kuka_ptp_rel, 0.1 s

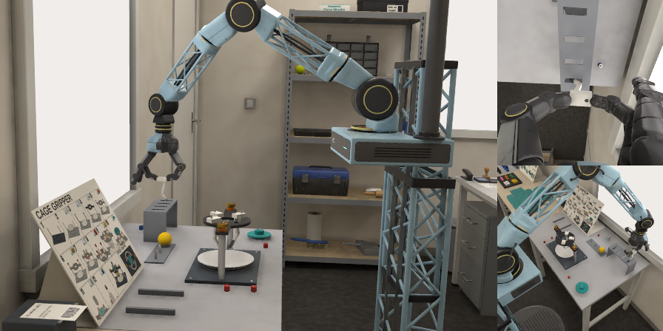R joints 3 53 -21 89 26 42 -31, 771 -218 185, 1 0 -100, 100 -8 1, 29, tips 0 -27 157, 30 99 175, 0 26 159, -30 95 176. Torso joints 651. Base. Camera 515 1873 574, -3 -99 -15, -100 2 3

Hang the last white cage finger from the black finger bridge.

PTP_REL {A1 -0.38, A2 -1.92, A3 -0.05, A4 0.86, A5 -0.95, A6 0.72, A7 -0.72}
GRIP(14.8)
